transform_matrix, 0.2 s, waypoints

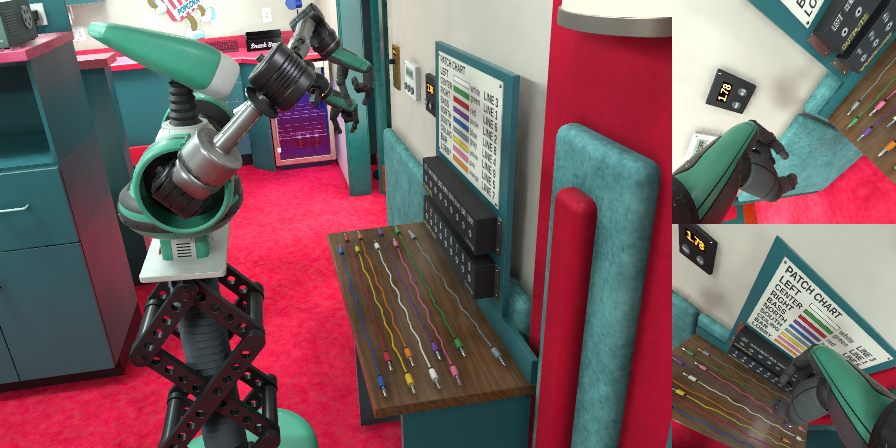R 423 81 1305, 0 0 -100, 100 0 0, 12, tips 15 28 124, 15 66 126, 6 43 74, -10 40 66, -22 39 59. L 435 442 1135, 3 33 -94, -100 8 -1, 12, tips 15 -28 125, 15 -65 126, 6 -43 74, -10 -40 66, -22 -39 59. Base. Camera 217 -1347 1638, 8 91 -41, 99 -13 -8
right matrix: 0.001 1.000 0.000 0.423 1.000 -0.001 0.001 0.081 0.001 0.000 -1.000 1.305; gripper: 0.012; thumb: 0.015 0.028 0.124; index: 0.015 0.066 0.126; middle: 0.006 0.043 0.074; ring: -0.010 0.040 0.066; little: -0.022 0.039 0.059
left matrix: -0.074 -0.997 0.033 0.435 -0.942 0.081 0.327 0.442 -0.328 -0.007 -0.944 1.135; gripper: 0.012; thumb: 0.015 -0.028 0.125; index: 0.015 -0.065 0.126; middle: 0.006 -0.043 0.074; ring: -0.010 -0.040 0.066; little: -0.022 -0.039 0.059
base: 0.000 0.000 0.000

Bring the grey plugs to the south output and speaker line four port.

right matrix: 0.001 1.000 0.000 0.423 1.000 -0.001 0.001 0.081 0.001 0.000 -1.000 1.304; thumb: 0.015 0.027 0.124; index: 0.015 0.066 0.125; middle: 0.006 0.043 0.075; ring: -0.010 0.041 0.066; little: -0.021 0.039 0.059
left matrix: -0.136 -0.987 0.089 0.456 -0.902 0.160 0.401 0.419 -0.410 -0.025 -0.912 1.104; gripper: 0.011; thumb: 0.015 -0.028 0.124; index: 0.015 -0.065 0.125
